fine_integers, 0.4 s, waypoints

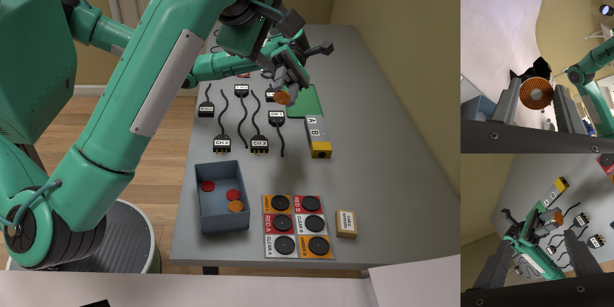R 692 -176 468, 42 60 -68, -35 -58 -73, 62. L 727 -35 288, -14 -98 -10, -62 1 78, 39. Camera 670 -718 711, -7 74 -67, 100 10 0
69231,-17597,46808,-22509,6494,-3301,6220,72733,-3488,28771,15497,-6674,3949,3888

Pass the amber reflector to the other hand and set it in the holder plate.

72845,-10737,44424,-20746,10272,-1482,6220,75608,-1402,33373,12132,-5132,4480,3535
